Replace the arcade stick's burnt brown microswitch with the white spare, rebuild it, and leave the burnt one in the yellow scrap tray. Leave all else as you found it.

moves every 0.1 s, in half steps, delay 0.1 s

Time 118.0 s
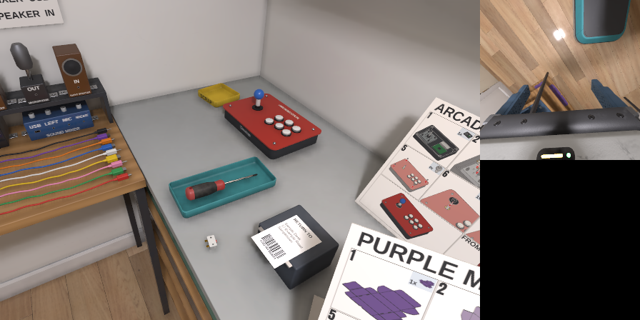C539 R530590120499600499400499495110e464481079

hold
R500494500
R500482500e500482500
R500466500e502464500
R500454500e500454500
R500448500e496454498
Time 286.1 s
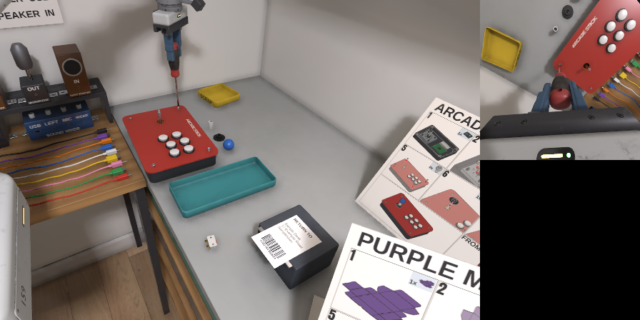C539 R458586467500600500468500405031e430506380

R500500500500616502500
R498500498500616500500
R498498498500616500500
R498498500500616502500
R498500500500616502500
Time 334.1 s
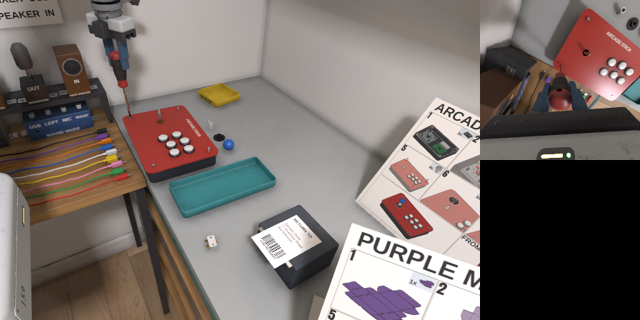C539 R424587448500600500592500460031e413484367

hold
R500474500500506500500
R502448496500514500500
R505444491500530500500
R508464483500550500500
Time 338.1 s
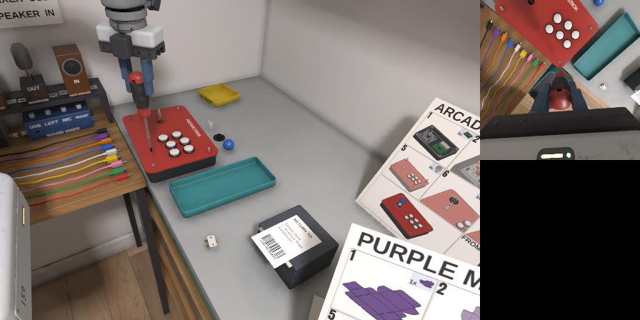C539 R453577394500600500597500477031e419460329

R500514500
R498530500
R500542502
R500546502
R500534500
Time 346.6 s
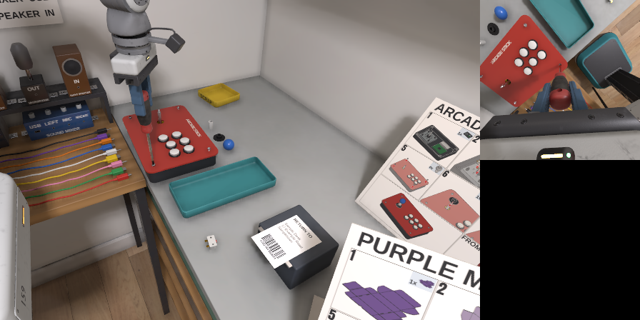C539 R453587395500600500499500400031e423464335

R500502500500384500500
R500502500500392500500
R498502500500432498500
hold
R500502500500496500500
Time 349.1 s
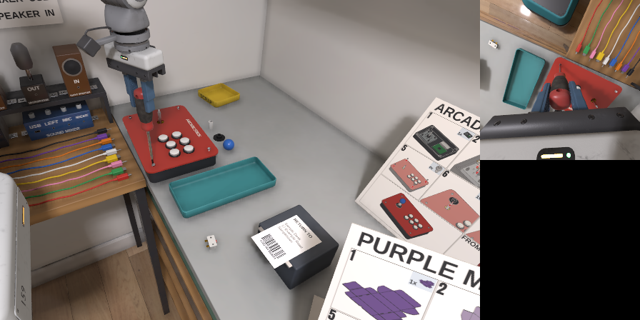C539 R453586394500600500420500560031e422463334

R498500500502616502500
R498500500500616500500
R500498502500616500500
R500498502500616500500
R500500500500616502500
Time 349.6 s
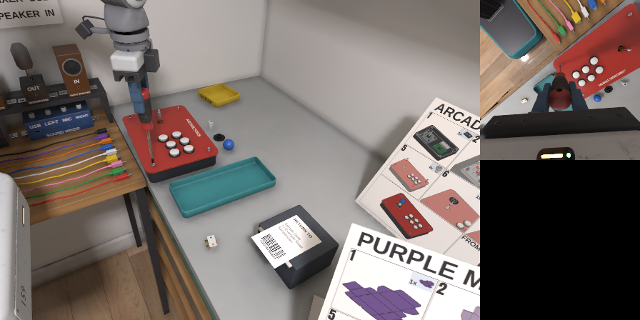C539 R453586394500600500504500600031e422463334

R500502500502608502500
R500506500502568500500
R500510500500516500500
R500508500500456498500
R498504500500410500500
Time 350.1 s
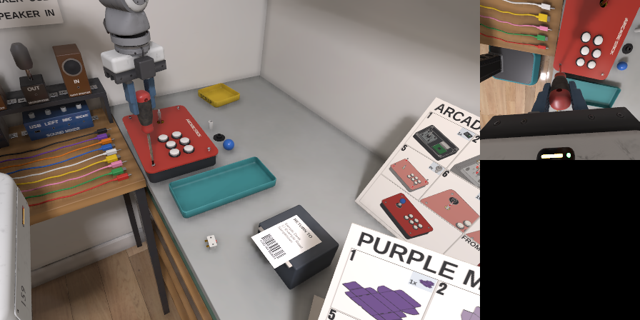C539 R453587394500600500566500575031e422463335

R498502500500388500500
R500502500500384500500
R500502500500384500500
R500502498500384500500
R500502500500382500500
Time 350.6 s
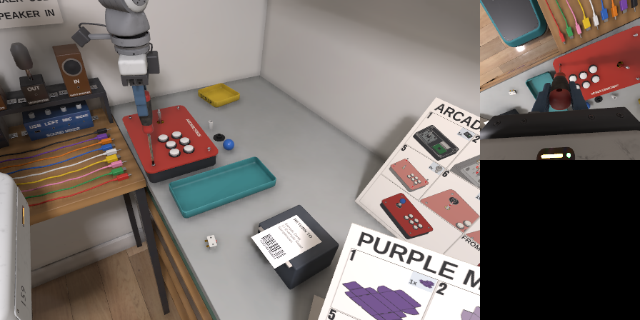C539 R453587394500600500469500595031e422463335

R500502500498382500500
R500502500498384500500
R500502500500384500500
R500502498500384500500
R500502500500384500500
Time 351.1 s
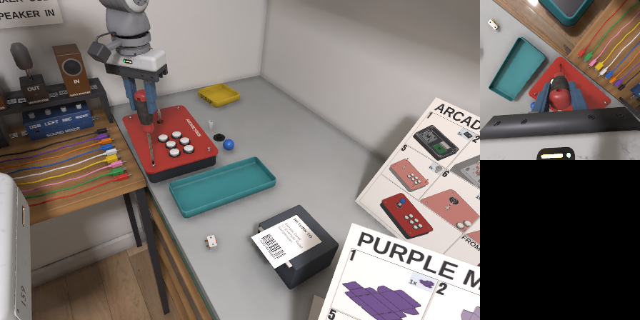C539 R453587394500600500401500517031e422463335

R500502500498384500500
R500502500498382500500
R500502500500382500500
R500502500500384498500
R498502500500384498500
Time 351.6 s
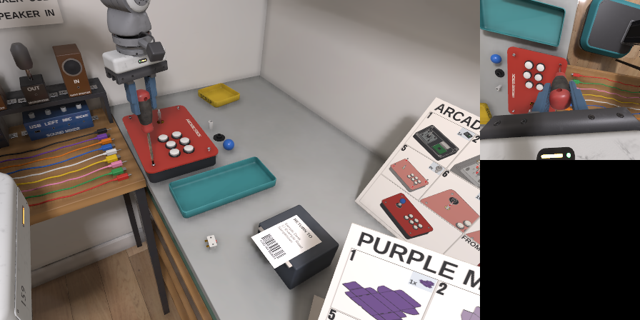C539 R453587394500600500439500421031e423464335

R498502502498384498500
R500502502498384500500
R500502500500382500500
R498502498500382500500
R498502500500392498500
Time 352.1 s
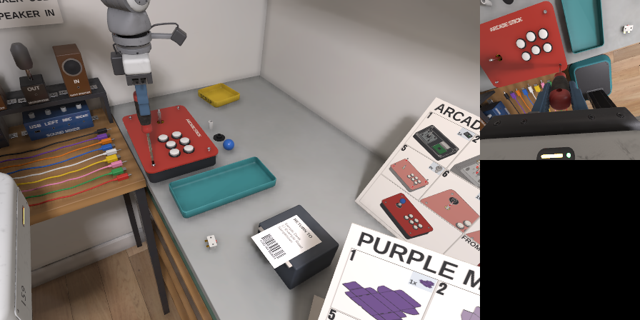C539 R453587395500600500542500409031e423464335

R498502500500432500500
R500502500
R500502500500496500500
hold
hold
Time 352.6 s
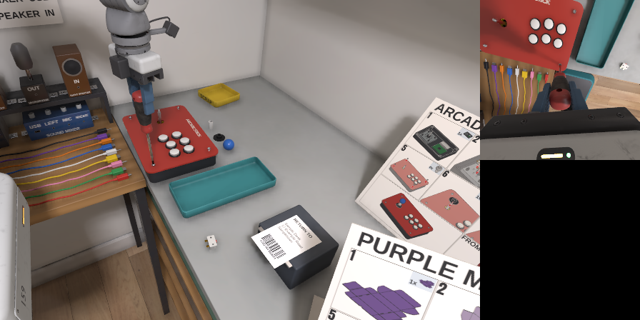C539 R453587395500600500575500434031e422464335

R500494500
R500488500500510500500
R500488498500550500500
R502494498500592502500
R502500498500612502500
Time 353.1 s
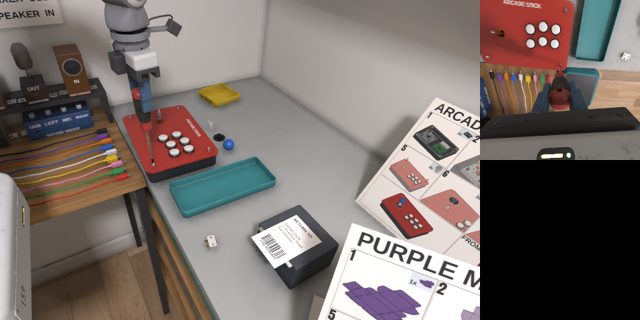C539 R453586395500600500564500423031e422463334

R502500500500616500500
R500500500500616500500
R498498498500616500500
R500500498500616502500
R500500498500616502500
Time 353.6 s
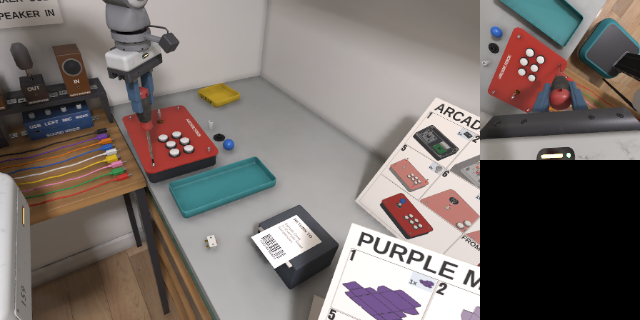C539 R453586394500600500454500411031e422463334

R500500498500616500500
R498498498500616500500
R498498500500616500500
R498500500500616502500
R500500500500614502500
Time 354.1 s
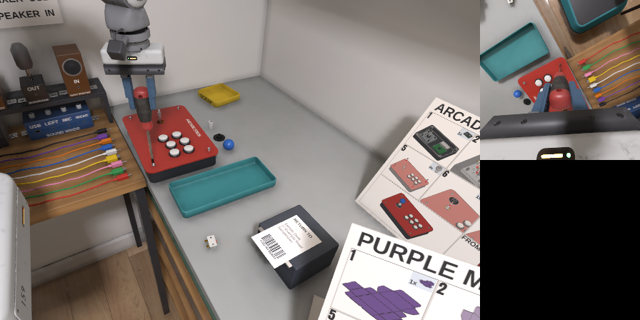C539 R453586394500600500400500499031e422463334

R500498500500616500500
R498498500500616500500
R498500500502616500500
R500500500502616502500
R500498500500616502500
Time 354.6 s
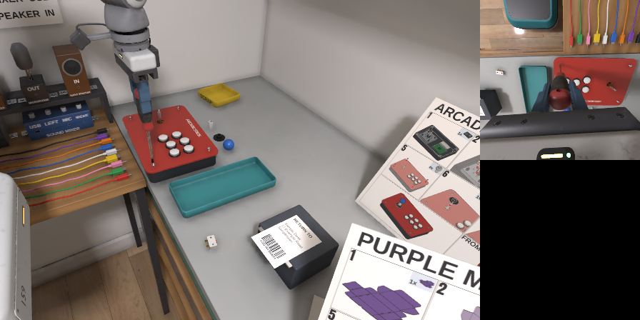C539 R453586394500600500443500582031e422463334

R500498500500616500500
R498500502500616500500
R498500500502616500500
R500500500500608500500
R500506500500568500500
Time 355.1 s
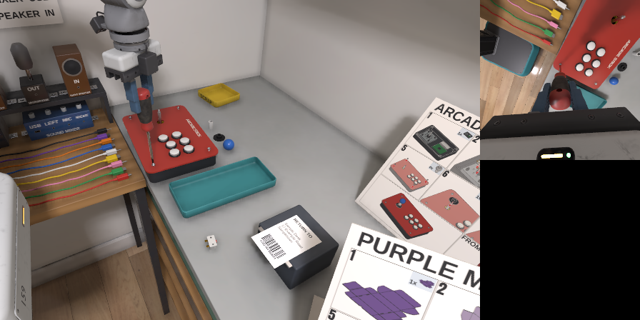C539 R453586394500600500555500584031e422463334

R500512502500516500500
R500510500500456500500
R500502500500410500500
R500502498500388500500
R500502500500384500500
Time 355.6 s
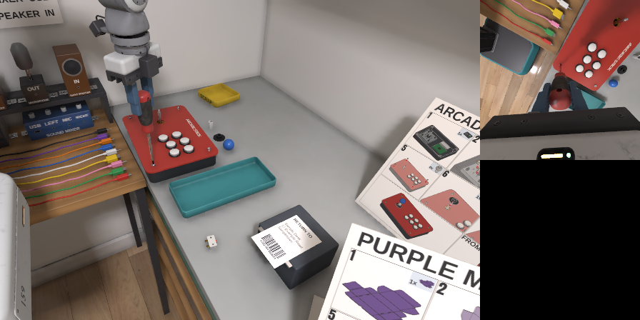C539 R453587394500600500533500595031e422463335

R500502500500384500500
R500502500500384500500
R500502500500382500500
R500502498500382500500
R500502500500384500500
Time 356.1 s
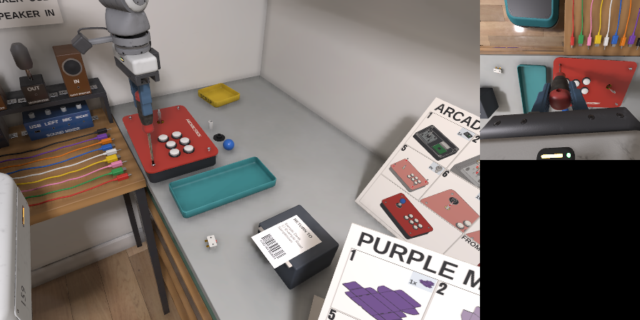C539 R453587394500600500431500573031e422463335

R500502500500384500500
R500502500498384500500
R500502500500384500500
R500502500500384500500
R500502500500384498500
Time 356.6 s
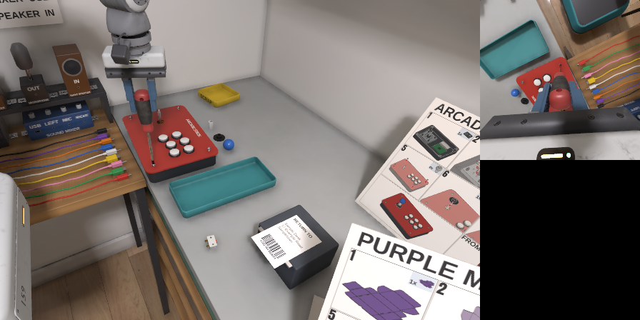C539 R453587394500600501403500474031e423463335

R500502500498382498500
R500502502498382498500
R500502500498384500500
R500502500500384498500
R498502500500384498500
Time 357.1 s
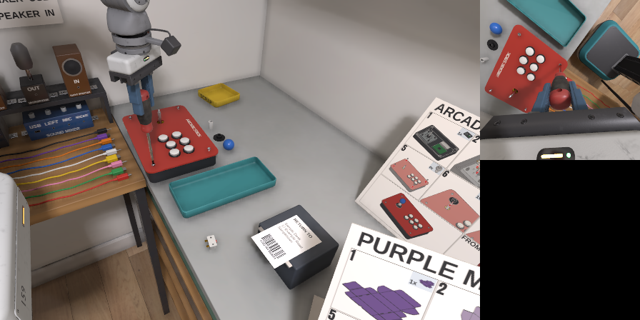C539 R453587395500600500478500403031e423464335

R498502500498384498500
R500502502498384500500
R500502500500392500500
R500502500500432500500
R500502500500474500500
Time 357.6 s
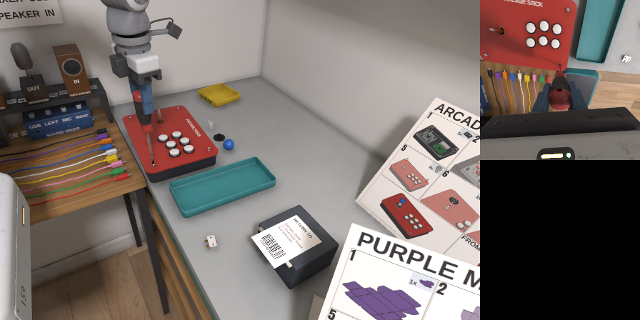C539 R453587395500600500571500430031e422464335

R500502500
hold
R500500500
R500494500
R500488500500508500500
R500488498500548500500
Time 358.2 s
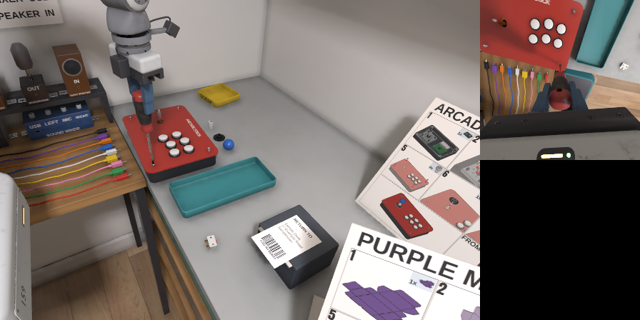C539 R453587395500600500575500433031e422464335

R500494498500592500500
R500500500500612500500
R500500500500616500500
R500500498500616502500
R500498498500616502500
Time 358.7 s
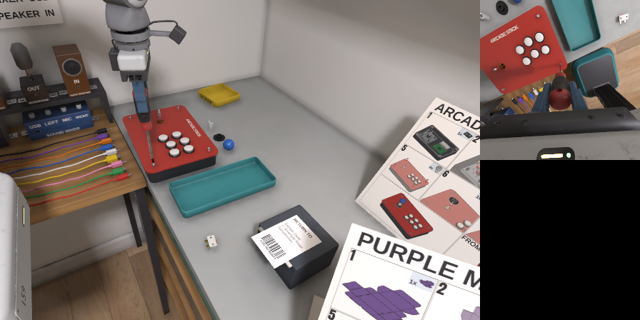C539 R453586395500600500506500400031e422463334

R500500498500616500500
R500500498500616500500
R498498498500616500500
R500498498500616502500
R500500500500616502500
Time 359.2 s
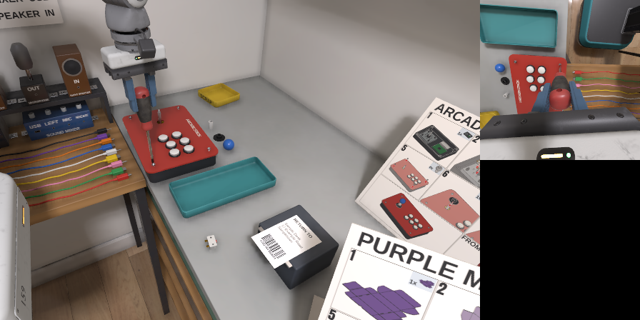C539 R453586394500600500415500448031e422463334

R500500500500616500500
R498500500500616500500
R498498500502616500500
R498498500502616502500
R498498500500616502500
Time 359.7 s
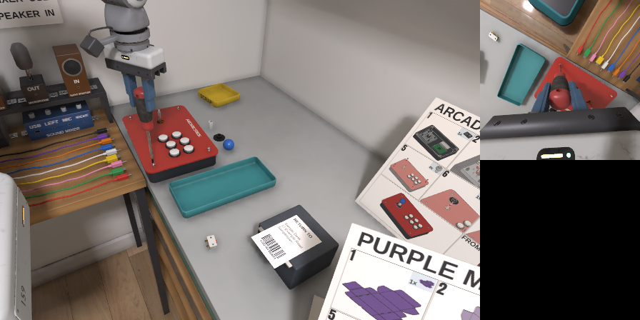C539 R453586394500600500414500551031e422463334

R500500500500616502500
R500500500500616500500
R500500500500616500500
R498498502500616500500
R498498502502616502500
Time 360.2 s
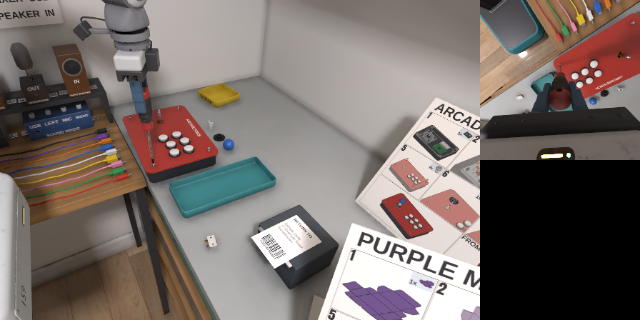C539 R453586394500600500505500600031e422463334

R500500500502608500500
R502508498500568500500
R500512500500516500500
R500508502500456500500
R498502500500408500500
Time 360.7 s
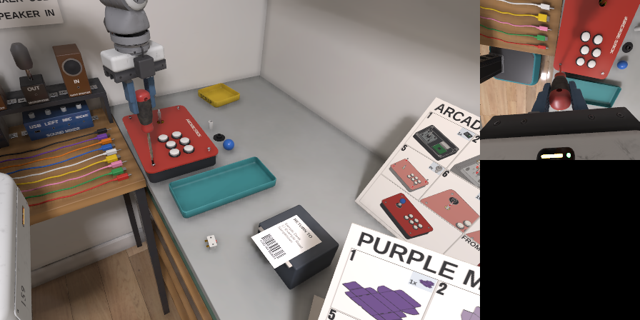C539 R453587394500600500569500572031e422463334

R498502500500388500500
R500502500500384500500
R500502500500384500500
R500502498500384500500
R500502498500384500500
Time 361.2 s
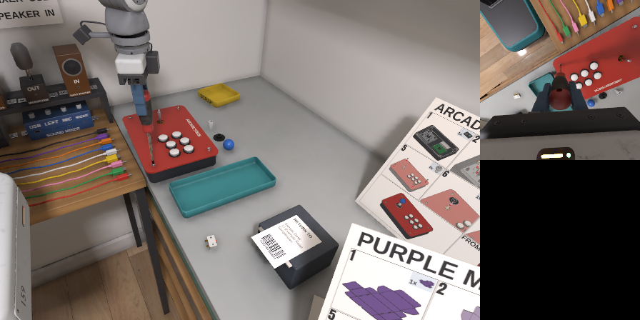C539 R453587394500600500479500598031e422463335

R500502500500384500500
R500502500498384500500
R500502500498384500500
R500502500500384500500
R500502500500384500500
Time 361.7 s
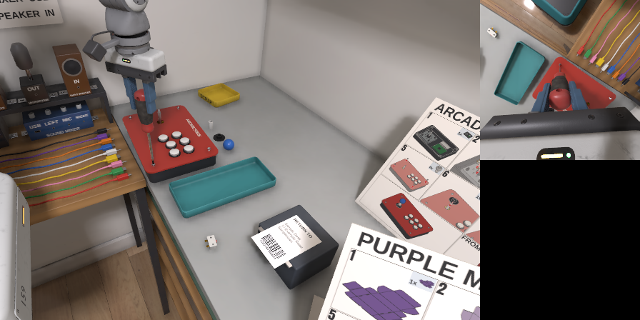C539 R453587394500600500404500527031e422463334

R500502500498384500500
R500502500498384500500
R500502500500384500500
R500502500500384500500
R498502500498384498500
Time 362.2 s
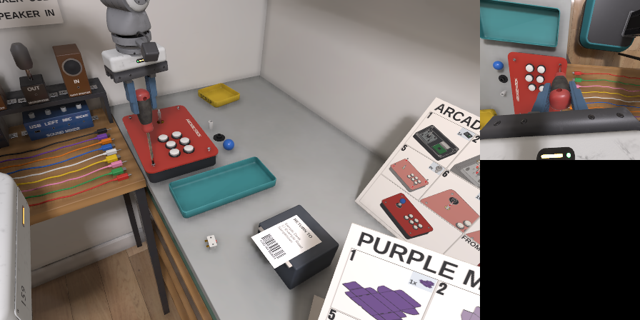C539 R453587394500600501431500428031e423463335

R498502500498384498500
R500502500500384498500
R500502500500384500500
R500502500498384500500
R498502500498392498500
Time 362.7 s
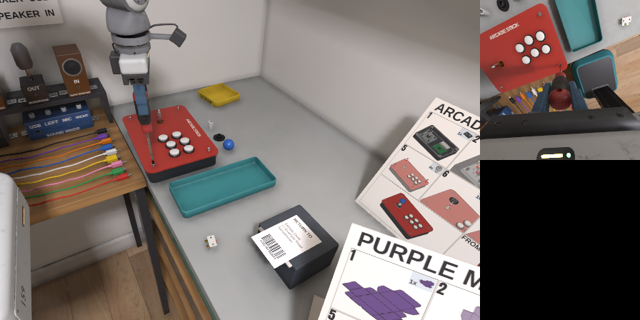C539 R453587395500600500532501405031e422463335

R498502500500432498500
R500502500500476500500
hold
R500502500500500500500
R500500498
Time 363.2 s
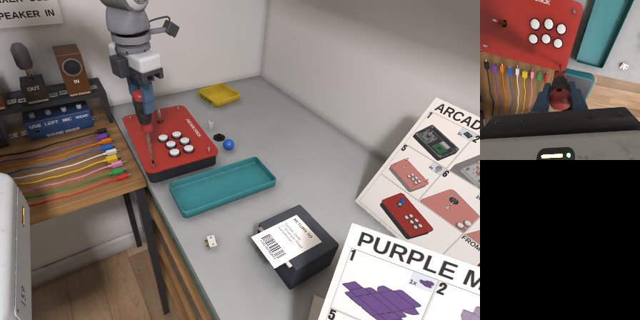C539 R453587395500600500575500433031e422464335

R500494500
R500488500500510500500
R500488500500550500500
R500494498500592502500
R502500498500612502500
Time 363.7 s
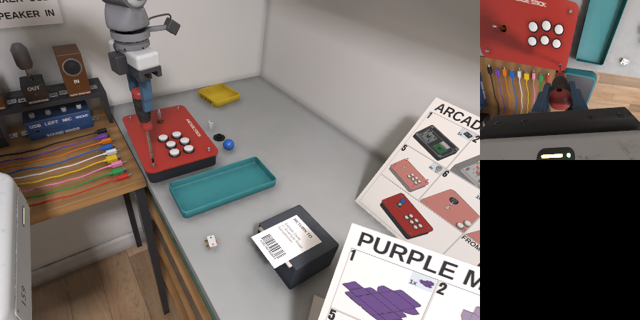C539 R453585395500600500564500423031e422463334

R502500500500614500500
R500500498500614500500
R500500498500616502500
R500500498500616502500
R500498500500616500500
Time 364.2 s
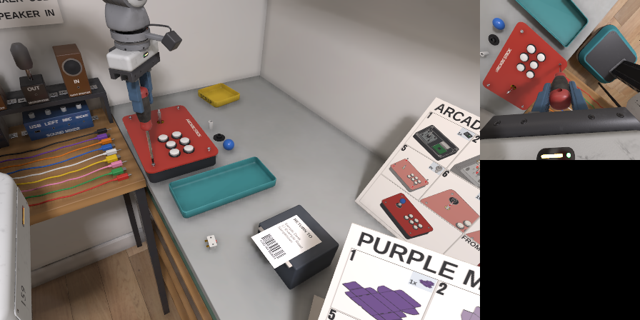C539 R453585394500600500464500407031e422463334

R498498500500616500500
R498500498500616502500
R500500498500616502500
R500500498500616502500
R498498500500616500500
